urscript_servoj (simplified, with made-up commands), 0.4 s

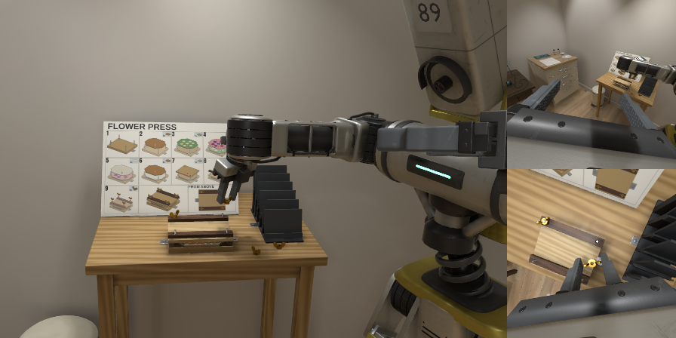R joints 95 0 99 123 105 67 -50, 226 -556 124, 7 -31 -95, -97 -23 0, 34. L joints 56 44 4 108 -68 86 -26, 410 202 473, 32 -93 -20, -94 -29 -20, 110. Torso joints 398. Base. Camera 787 512 576, -49 -82 -29, -86 50 5
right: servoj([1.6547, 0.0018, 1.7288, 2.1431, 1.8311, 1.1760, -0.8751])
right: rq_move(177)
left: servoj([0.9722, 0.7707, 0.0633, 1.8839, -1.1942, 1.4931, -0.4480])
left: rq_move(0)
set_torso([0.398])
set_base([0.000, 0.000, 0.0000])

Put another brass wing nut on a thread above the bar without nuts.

right: servoj([1.6403, -0.2169, 1.7956, 2.3625, 2.0003, 1.2350, -1.1797])
right: rq_move(200)
set_base([0.000, 0.000, 0.0002])
